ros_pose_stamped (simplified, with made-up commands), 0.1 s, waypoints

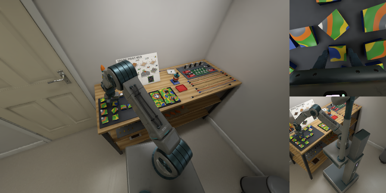R 555 295 30, 0 -1 -100, 2 100 -1, 55. Base. Camera 0 135 715, 64 -13 -75, -19 -98 0
pose: {position: {x: 0.5546, y: 0.2950, z: 0.0296}, orientation: {x: 0.008, y: 1.000, z: -0.004, w: 0.001}}
gripper: {position: 0.0550}
base: {forward: 0.0000, left: 0.0000, turn_left: 0.000}

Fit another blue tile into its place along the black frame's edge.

pose: {position: {x: 0.5546, y: 0.2951, z: 0.0297}, orientation: {x: 0.001, y: 1.000, z: -0.002, w: 0.002}}
gripper: {position: 0.0150}
base: {forward: 0.0004, left: 0.0000, turn_left: 0.000}
